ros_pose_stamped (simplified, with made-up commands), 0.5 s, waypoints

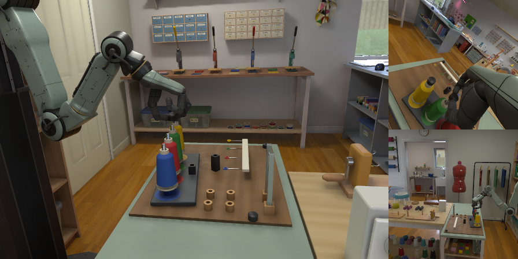R 530 57 1044, 4 2 -100, 87 49 5, 8, tips 22 36 129, 24 74 131, 8 53 78, -13 50 69. Camera 846 -699 1282, -30 90 -31, 95 30 -4
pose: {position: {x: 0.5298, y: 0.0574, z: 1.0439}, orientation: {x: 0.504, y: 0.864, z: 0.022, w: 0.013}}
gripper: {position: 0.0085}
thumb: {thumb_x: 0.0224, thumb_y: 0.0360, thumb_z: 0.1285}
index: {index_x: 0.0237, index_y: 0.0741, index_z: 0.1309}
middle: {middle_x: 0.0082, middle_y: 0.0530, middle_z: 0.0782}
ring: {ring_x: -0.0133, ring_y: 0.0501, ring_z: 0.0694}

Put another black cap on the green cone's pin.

pose: {position: {x: 0.5285, y: 0.0578, z: 1.0244}, orientation: {x: 0.504, y: 0.863, z: 0.022, w: 0.013}}
gripper: {position: 0.0000}
thumb: {thumb_x: 0.0226, thumb_y: 0.0385, thumb_z: 0.1274}
index: {index_x: 0.0247, index_y: 0.0701, index_z: 0.1279}
middle: {middle_x: 0.0082, middle_y: 0.0531, middle_z: 0.0782}
ring: {ring_x: -0.0133, ring_y: 0.0511, ring_z: 0.0694}
